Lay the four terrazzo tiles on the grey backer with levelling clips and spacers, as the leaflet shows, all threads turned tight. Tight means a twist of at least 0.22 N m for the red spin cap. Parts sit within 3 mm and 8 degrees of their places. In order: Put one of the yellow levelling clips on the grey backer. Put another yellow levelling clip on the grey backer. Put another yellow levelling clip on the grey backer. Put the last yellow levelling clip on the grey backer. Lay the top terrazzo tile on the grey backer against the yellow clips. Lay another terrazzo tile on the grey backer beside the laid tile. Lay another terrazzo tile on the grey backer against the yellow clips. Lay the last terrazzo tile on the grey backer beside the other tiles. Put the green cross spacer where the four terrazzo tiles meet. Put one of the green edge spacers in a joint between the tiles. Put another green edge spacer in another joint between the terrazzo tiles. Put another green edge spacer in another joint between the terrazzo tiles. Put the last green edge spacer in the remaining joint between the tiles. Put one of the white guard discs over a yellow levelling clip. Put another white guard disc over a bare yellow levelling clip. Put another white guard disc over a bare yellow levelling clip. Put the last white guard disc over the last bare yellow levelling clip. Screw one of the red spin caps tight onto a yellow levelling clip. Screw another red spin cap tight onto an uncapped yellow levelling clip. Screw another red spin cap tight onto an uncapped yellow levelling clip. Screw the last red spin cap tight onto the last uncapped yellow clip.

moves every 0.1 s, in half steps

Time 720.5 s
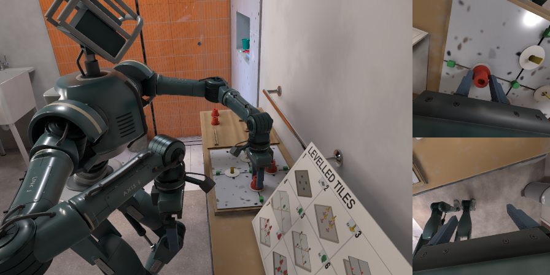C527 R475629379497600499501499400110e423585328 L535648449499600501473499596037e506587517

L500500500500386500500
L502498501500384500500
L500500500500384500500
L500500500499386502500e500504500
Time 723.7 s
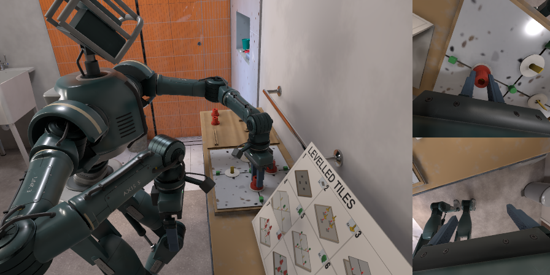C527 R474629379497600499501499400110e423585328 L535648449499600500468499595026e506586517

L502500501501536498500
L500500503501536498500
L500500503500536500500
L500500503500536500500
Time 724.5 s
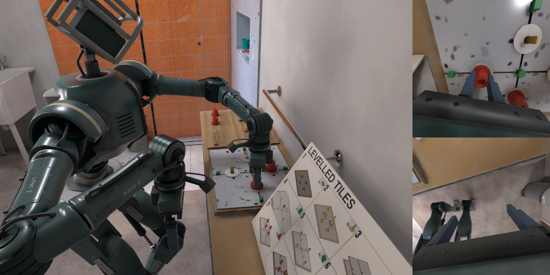C527 R475629379497600499501499400110e423585328 L535648449499600501523499597026e506586517

L500500503500526500500
L500500503500518500500
L500500503500514500500e500492503
L500500500500500500500
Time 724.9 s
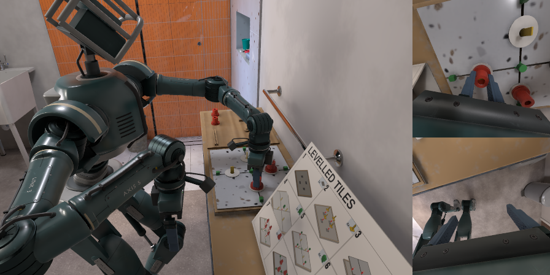C527 R474629379497600499501499400110e423585328 L535648449499600501534500594025e506586517

hold
hold
hold
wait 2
L500500500500506500500
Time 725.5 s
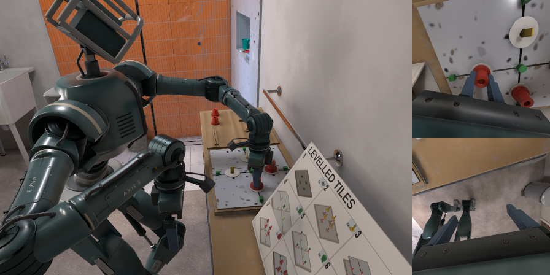C527 R474629379497600499501499400110e423585328 L535648449499600501533499595025e506586517

L500500500500514500500
L500500500500514500500
hold
hold
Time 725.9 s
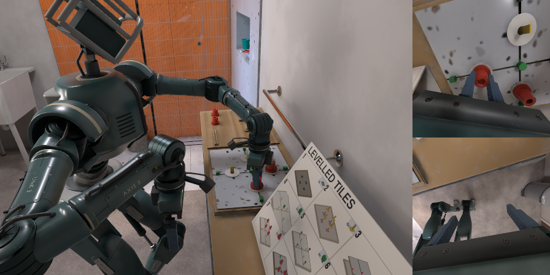C527 R474629379497600499501499400110e423585328 L535648449499600501538499593025e506586517

L500500500500504500515
hold
hold
hold
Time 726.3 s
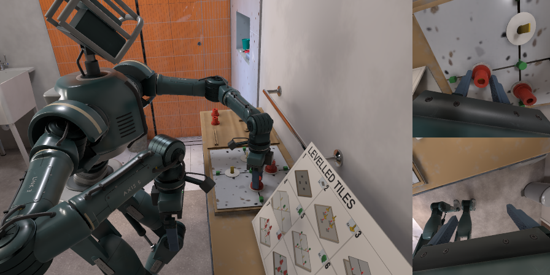C527 R475629379497600499501499400110e423585328 L535648449499600501539499592040e506586517

L500496500
L500482500
L499464502500498500508
L498446510
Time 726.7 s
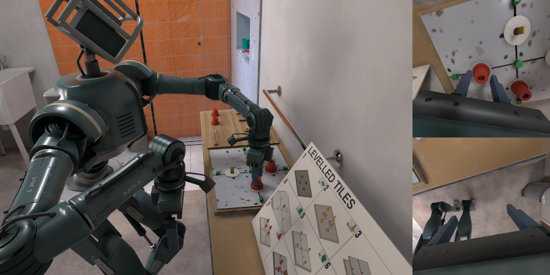C527 R475629379497600499501499400110e423585328 L535643449499600501539499592046e506584517

L496440524500494500500
L489456546500482500500
L484476567500470500500
L481494582499464502500
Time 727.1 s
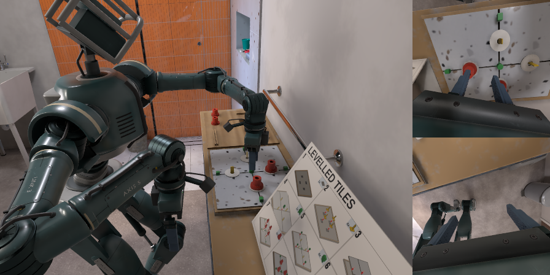C527 R475629379497600499501499400110e423585328 L532635460499600501524499597048e506580527

L479498588499462502500
L480502591500460500500
L480502591502460501500
L479502593502462501500
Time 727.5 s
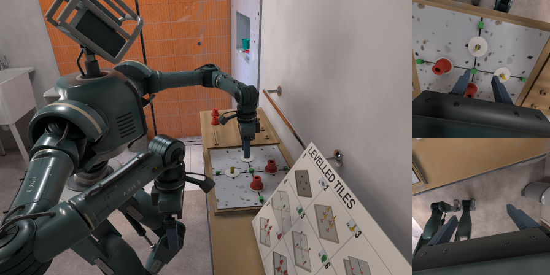C527 R474629379497600499501499400110e423585328 L528635479499600501496499600048e501581546

L479502593502462501500
L480502591500462500500e455492581
L480502591500462500500
L480500591500462500500
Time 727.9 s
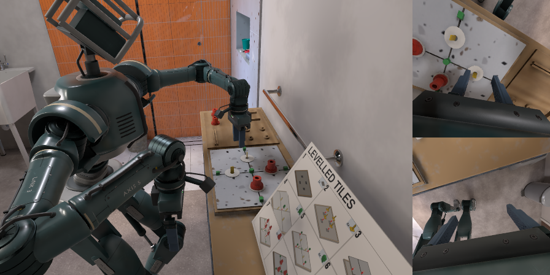C527 R474629379497600499501499400110e423585328 L524635498500600500468499595048e491580563

L480502591502462501500
L480502591502462501500
L480502591500462500500
L479500593500462500500
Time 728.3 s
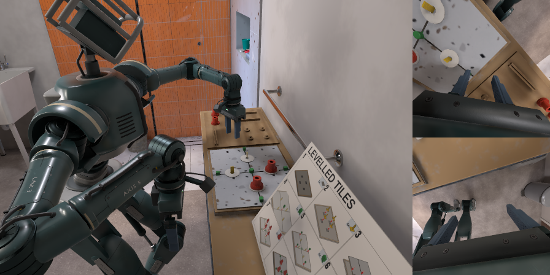C527 R475629379497600499501499400110e423585328 L519636517500600500443499582048e478580577

L479500593500462500500
L480502591500462500500
L480502591502462501500
L480502591502462501500
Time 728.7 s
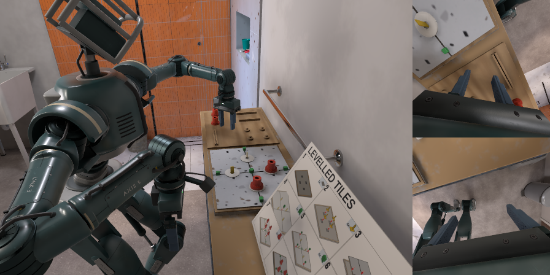C527 R474629379497600499501499400110e423585328 L516636534500600501425499566048e463579587

L480502594500462500500
L480502591500462500500
L479500593500462500500
L480500591500462500500
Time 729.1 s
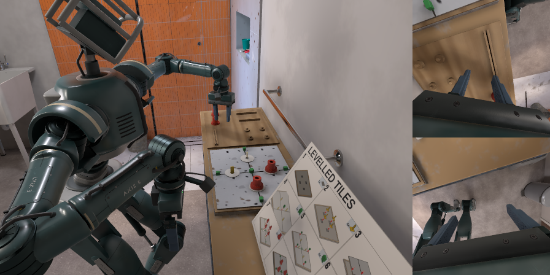C527 R474629379497600499501499400110e423585328 L511636553500600500410499543048e448577593

L479502593500462500500
L479502593500462500500
L480502591502462501500
L481502587502462501500e458498504
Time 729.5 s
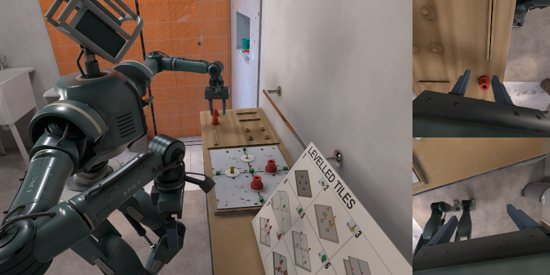C527 R474629379497600499501499400110e423585328 L506636575499600501401499513048e436575595

L482504581500466500500e465500505
L487508564501472498500e474502502
L493516541501482498500
L495524521500490500500
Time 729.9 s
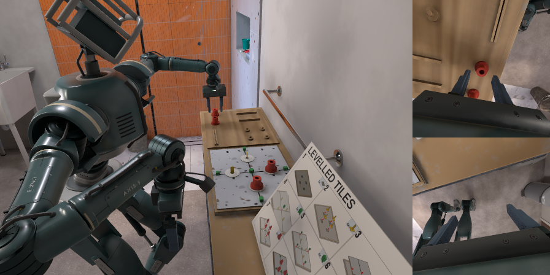C527 R474629379497600499501499400110e423585328 L504639586500600500400500495048e430575595

L498528510
L499522504
L500514500
L500506500
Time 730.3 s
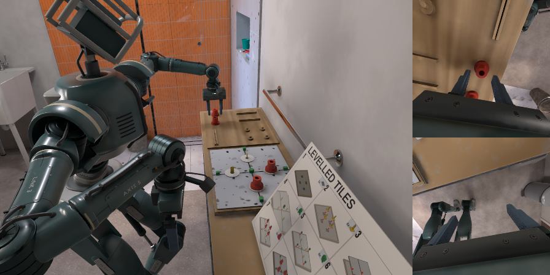C527 R474629379497600499501499400110e423585328 L504643587500600500400500494048e430575595

hold
hold
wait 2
L500516500
L498534499502500501500
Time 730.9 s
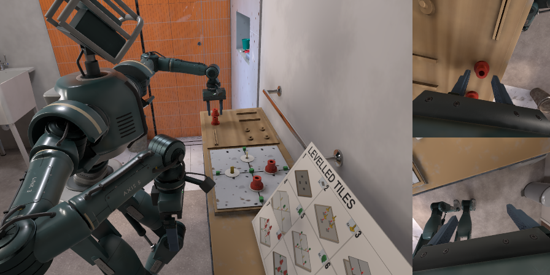C527 R474629379497600499501499400110e423585328 L504644587500600500400500494048e430575595

L498540499
L500534500
L500522500
L500512500
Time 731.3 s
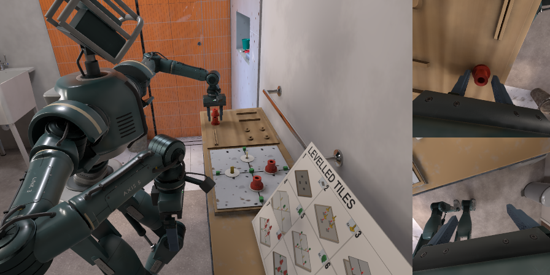C527 R475629379497600499501499400110e423585328 L503651587499600501400499494048e432575595

L500506500
hold
hold
L500500500500500500469
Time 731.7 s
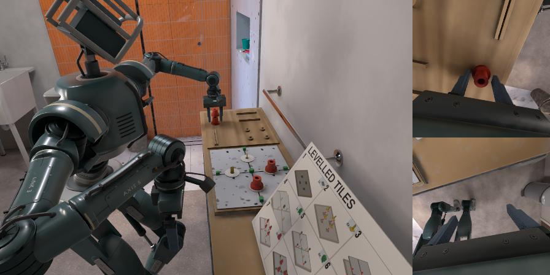C527 R474629379497600499501499400110e423585328 L503652587499600501400499494048e432575595

hold
hold
hold
hold
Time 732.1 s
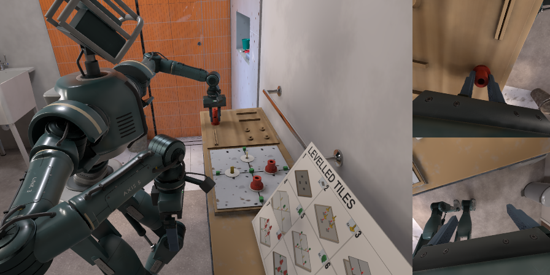C527 R474629379497600499501499400110e423585328 L503652587499600501400499494027e432575595

hold
L500496500
L500480500
L498462499
L499438494
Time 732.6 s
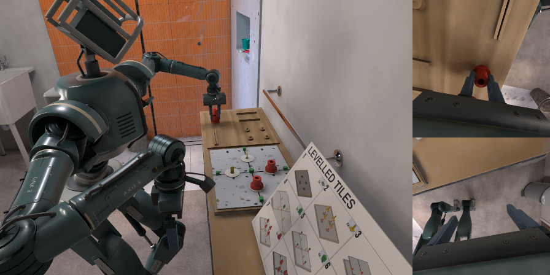C527 R475629379497600499501499400110e423585328 L503648587499600501400499494027e431575595

L501426488500498500500
L503440468500488500500
L505464447500474500500
L509484428500466500500
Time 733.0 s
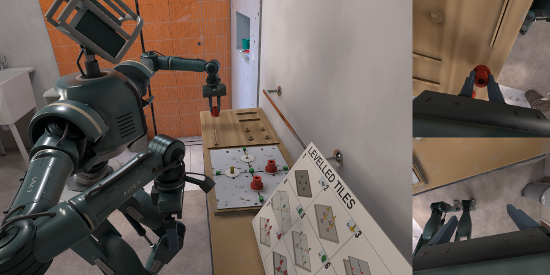C527 R474629379497600499501499400110e423585328 L504636583499600501401500488027e431575595

L509496418497462500500
L509500414497462500500
L509502411498460499500
L509502411500460500500
